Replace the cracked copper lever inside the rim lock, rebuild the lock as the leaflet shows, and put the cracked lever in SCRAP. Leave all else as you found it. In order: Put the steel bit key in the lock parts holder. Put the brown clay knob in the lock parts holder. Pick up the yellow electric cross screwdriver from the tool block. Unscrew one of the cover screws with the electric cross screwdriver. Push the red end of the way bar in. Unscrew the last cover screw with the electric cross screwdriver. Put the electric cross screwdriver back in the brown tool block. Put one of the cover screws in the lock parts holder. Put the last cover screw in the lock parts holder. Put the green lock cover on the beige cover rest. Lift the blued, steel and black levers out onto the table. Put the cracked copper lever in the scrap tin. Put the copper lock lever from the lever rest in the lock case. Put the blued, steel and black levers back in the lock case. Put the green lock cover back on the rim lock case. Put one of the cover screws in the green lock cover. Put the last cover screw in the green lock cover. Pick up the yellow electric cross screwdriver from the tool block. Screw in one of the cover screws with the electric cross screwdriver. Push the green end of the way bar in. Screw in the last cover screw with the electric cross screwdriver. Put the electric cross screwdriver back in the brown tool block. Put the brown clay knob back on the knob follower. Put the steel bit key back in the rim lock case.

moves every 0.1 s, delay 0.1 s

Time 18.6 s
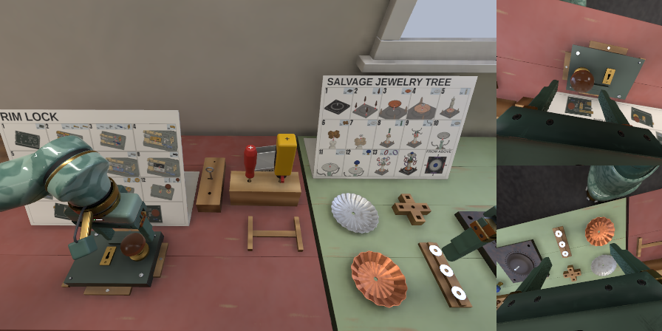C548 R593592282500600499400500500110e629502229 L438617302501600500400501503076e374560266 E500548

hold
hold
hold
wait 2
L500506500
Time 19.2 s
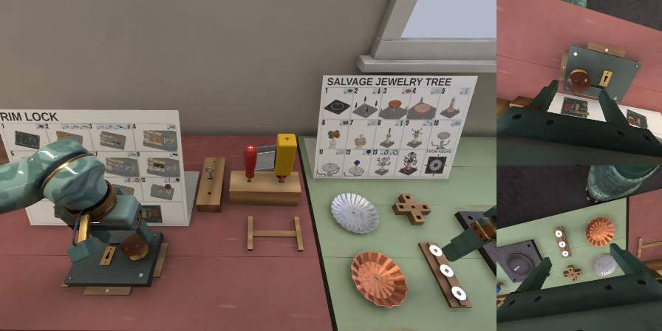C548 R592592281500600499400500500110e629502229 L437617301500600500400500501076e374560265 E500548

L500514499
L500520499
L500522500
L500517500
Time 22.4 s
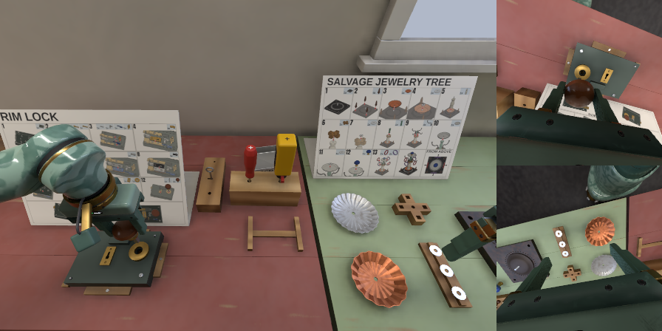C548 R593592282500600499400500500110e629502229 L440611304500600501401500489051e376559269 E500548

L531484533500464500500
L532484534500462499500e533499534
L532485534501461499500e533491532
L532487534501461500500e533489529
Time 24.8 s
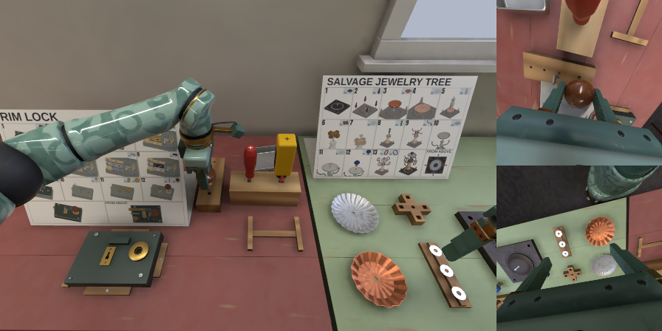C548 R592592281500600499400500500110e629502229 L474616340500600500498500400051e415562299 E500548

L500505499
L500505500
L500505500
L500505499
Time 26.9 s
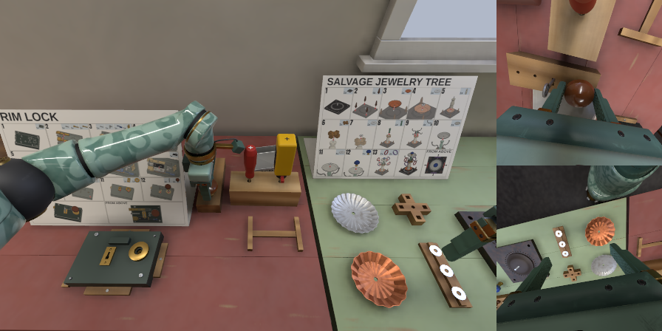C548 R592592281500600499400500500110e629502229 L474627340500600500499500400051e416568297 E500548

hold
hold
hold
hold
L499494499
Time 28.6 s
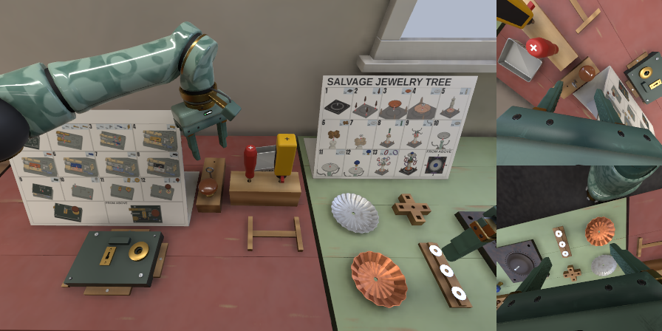C548 R592592281500600499400500500110e629502229 L479594346502600495411500454060e421541304 E500548

L506486506498542499500
L506487507498541500500
L505488507498541500500
L505488506498542500500
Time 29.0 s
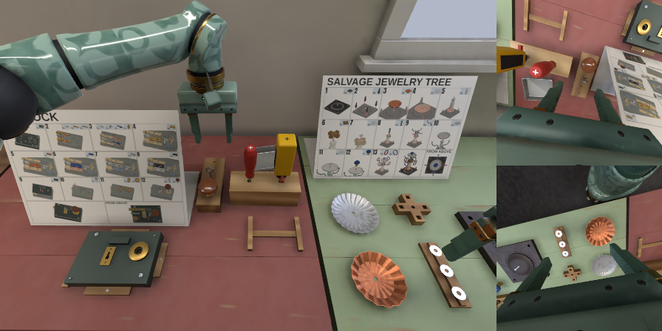C548 R592592281500600499400500500110e629502229 L481589348499600491400500506060e427536305 E500548

L505488507498542501500
L505488507498541501500
L505489507499542501500
L505489507499542502500
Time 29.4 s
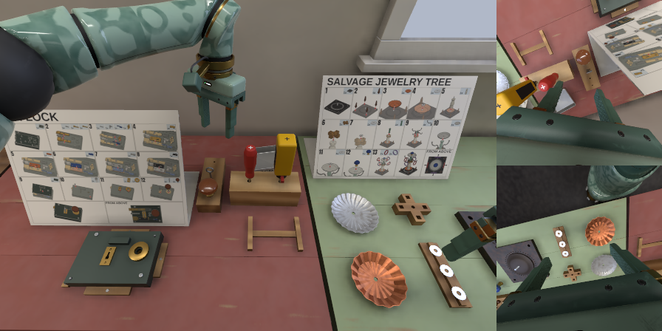C548 R592592281500600499400500500110e629502229 L484584352492599491427501569060e437528305 E500548

L505488508499542502514
L505488509499542502500
L505488509499541502500
L505489508500540502500
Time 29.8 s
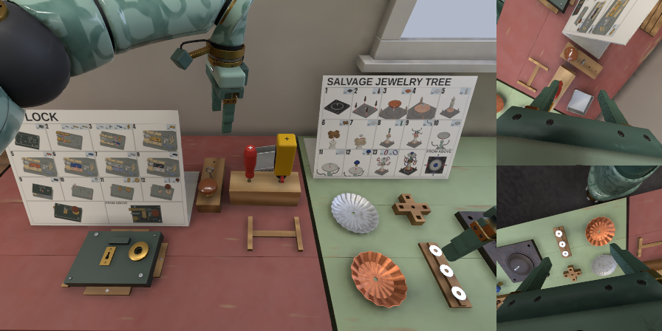C548 R592592281500600499400500500110e629502229 L486579356485599497481501598074e445523304 E500548

L505490507500537502500
L504492506500528502500
L503494504500518501500
L501497502501509500500
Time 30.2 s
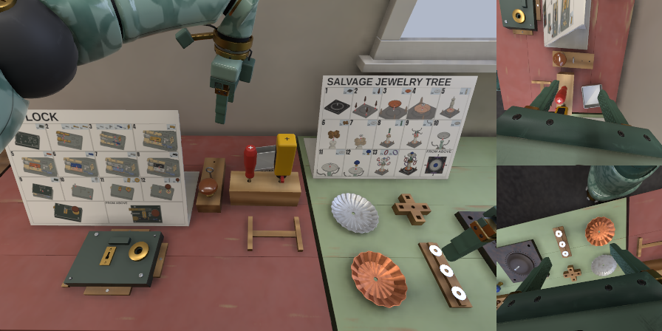C548 R592592281500600499400500500110e629502229 L488576358483599503523501597074e448521303 E500548

hold
L500500500500500500500
hold
L500500499
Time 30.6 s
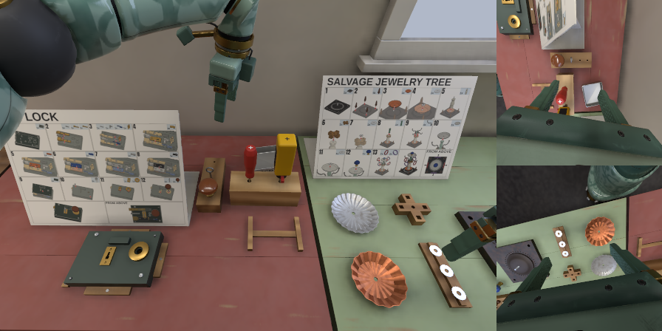C548 R592592281500600499400500500110e629502229 L488576359483599504525500597074e448521303 E500548

hold
hold
hold
hold
R502499501500502500500
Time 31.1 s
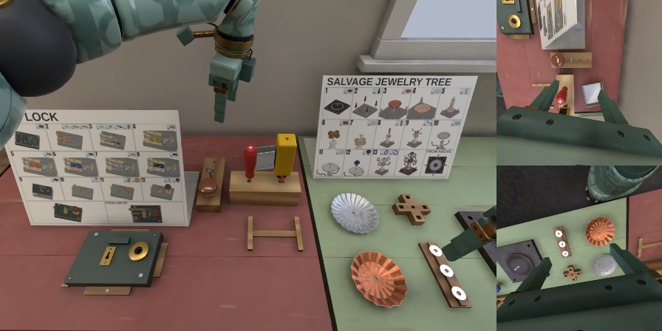C548 R592592281500600499400500500110e629502229 L488576358483599504525500597074e448520303 E500548

R506498505501506499500e504506497
R513496509503513499500e506513493
R519495514504520499500e510520490
R524494517505526499500e511525490
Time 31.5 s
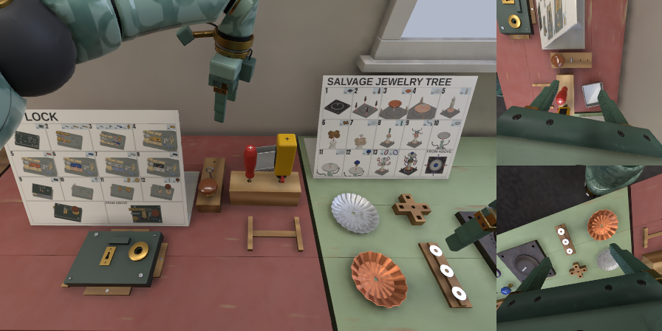C548 R598590285501600502402501518110e631507226 L488576358483599504525500597074e448520303 E500548

R528494520505531500500e512533493
R529494521504536501500e513539496
R528496522503539501500e512543503 Le499503501
R525497524502542502500e510544509
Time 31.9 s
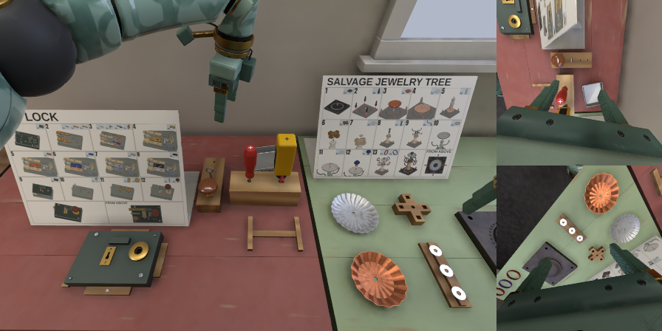C548 R609588294503600507423498564110e637523225 L488576358483599504525500597074e448521303 E500548

R519497525501543503500e507544517
R513496526500543504500e504538525
R506494527499541504500e500534531
R500492528498539504500e497527536
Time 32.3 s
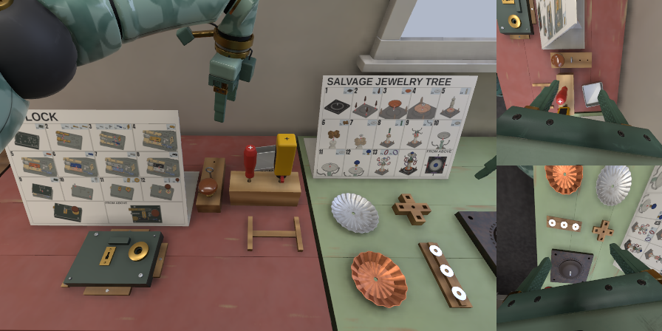C548 R615587304502600506469495595110e638536231 L488576358483599504525500597074e447521303 E500548

R495489528498536503500e494519537
R491486526498531502500e492510536
R489486522497527501500e491506533
R490485518498522500500e491501529
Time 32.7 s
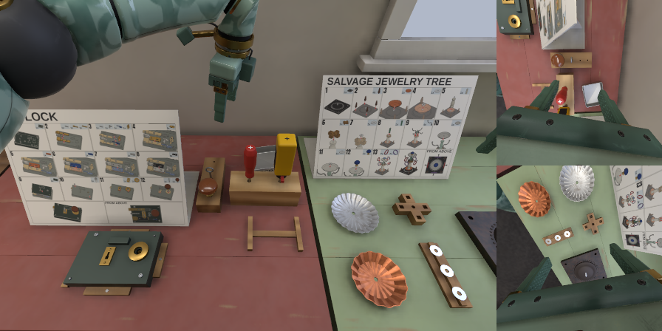C548 R612582317500600501524499597110e635545249 L488576358483599504525500597074e448521303 E500548

R491487514499517500500e493499521
R493491509499512500500
R496495504500506500500
hold
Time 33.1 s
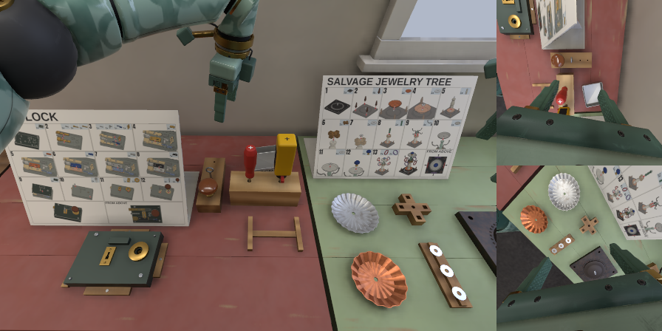C548 R610578321500600500542500591110e633544256 L488576358483599504525500597074e448521303 E500548

hold
hold
L498503493500500499500
L496509484500500499460
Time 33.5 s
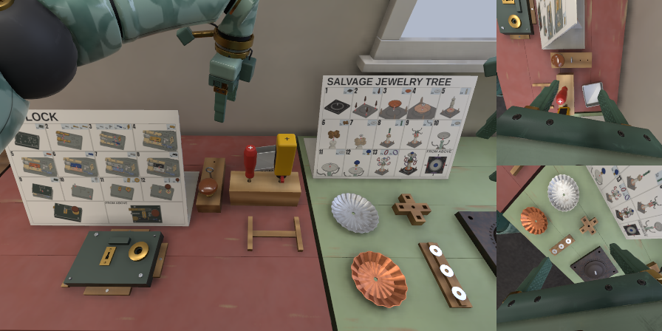C548 R610578321500600500542500591110e633544256 L488577357484599504525500597074e446521303 E500548

L492517473499500497460
L489524463499500496460
L488529457499500495465
L487532455498500496500
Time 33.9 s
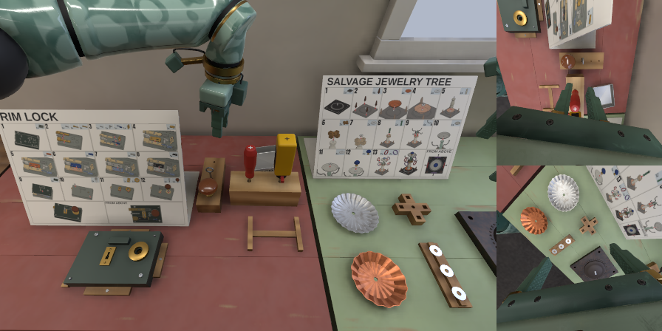C548 R610578321500600500541500591110e633544256 L484586343488599504525499597000e429524303 E500548

L488534456498500496500
L488535456498500495500
L488536457498500495500e468529493
L488537458498500496500
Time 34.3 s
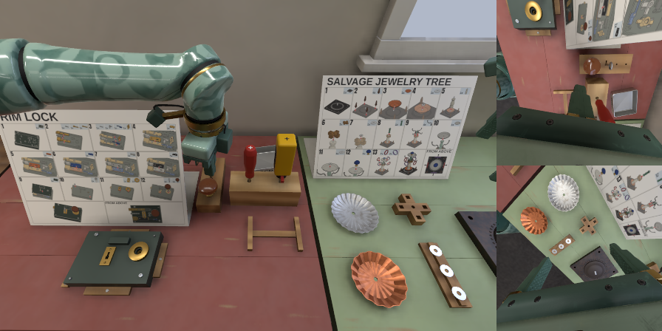C548 R610578321500600500541500591110e633544256 L478601325495600502525499597000e413534301 E500548

L489537461498500496500
L490534464498500497500
L492526473499500498500
L495517482499500498500
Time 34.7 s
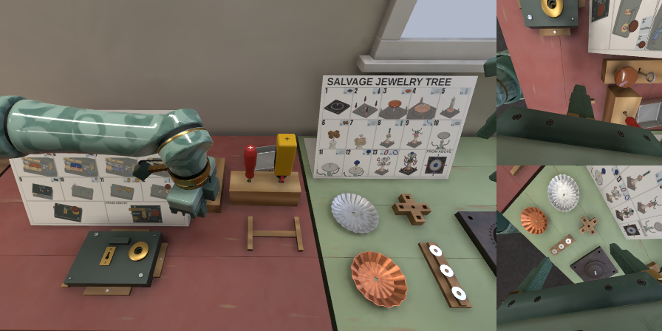C548 R610578321500600500541500591110e633544256 L474615311499600500525500597000e405544298 E500548

L498508491
hold
hold
L500500500 B500500501
B500505508
